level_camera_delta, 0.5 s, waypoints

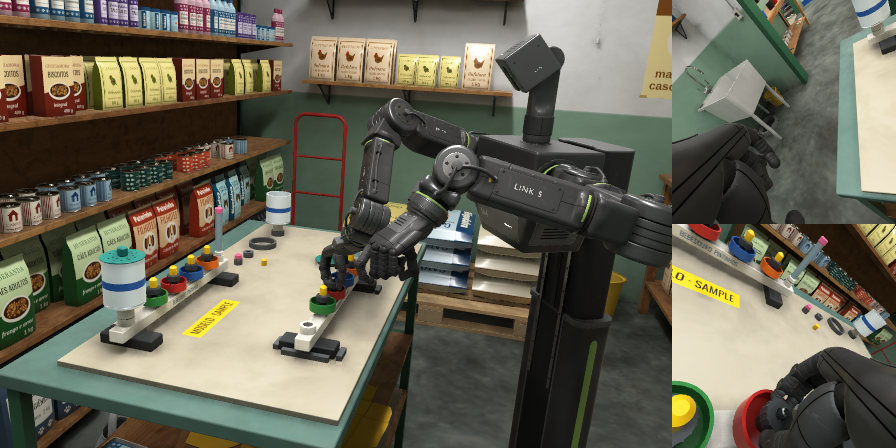R 18 496 1245, 0 100 0, -61 0 79, 24, tips 13 18 104, 20 55 106, 4 55 106, -8 35 47, -18 35 43. L 95 335 843, 0 100 1, 91 -1 41, 28, tips 13 -11 90, 13 -68 92, 5 -37 62, -9 -34 55, -18 -33 50. Base. Camera 598, 1 28 96, 100 -5 0

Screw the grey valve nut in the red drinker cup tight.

R500500498499364499512t500497500i500510499m501509499r500499505l500498504 L500500501500500500501t500500501i500500500m500500500r500500500l500500499 B500500501
